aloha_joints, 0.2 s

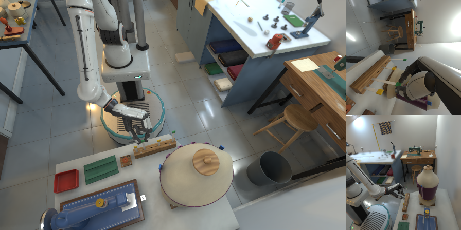R joints 9 19 123 -77 -58 1, 637 100 183, 72 14 -68, -18 98 1, 1, tips 30 52 178, 31 86 178, 9 62 106, -14 57 94, -30 54 89. Torso joints 509. Camera 949 143 881, -52 15 -84, 17 98 7
[0.149, 0.337, 2.155, -1.347, -1.019, 0.013, 0.01, 0.030, 0.052, 0.178, 0.031, 0.086, 0.178, 0.009, 0.062, 0.106, -0.014, 0.057, 0.094, -0.030, 0.054, 0.089, 0.509]

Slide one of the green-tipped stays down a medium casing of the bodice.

[0.120, 0.238, 2.158, -1.410, -0.982, 0.114, 0.00, 0.031, 0.056, 0.177, 0.031, 0.081, 0.177, 0.009, 0.062, 0.106, -0.014, 0.057, 0.095, -0.030, 0.054, 0.089, 0.509]
